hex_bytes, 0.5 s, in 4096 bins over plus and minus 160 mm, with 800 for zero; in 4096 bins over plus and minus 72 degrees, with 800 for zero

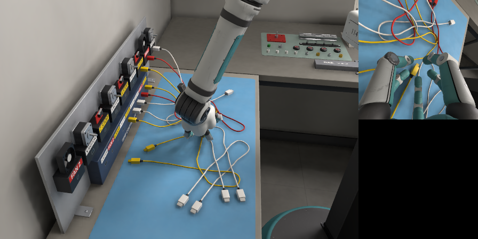R 64 639 853, 15 72 68, 88 21 -42, 42, tips 0 -29 147, 28 -9 146, 17 24 147, -17 23 147, -28 -9 147. Camera 688, -1 59 81, 100 1 0

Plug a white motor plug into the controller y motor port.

7758518D58088047FBBB7800800800800800800800800800800800800800800800
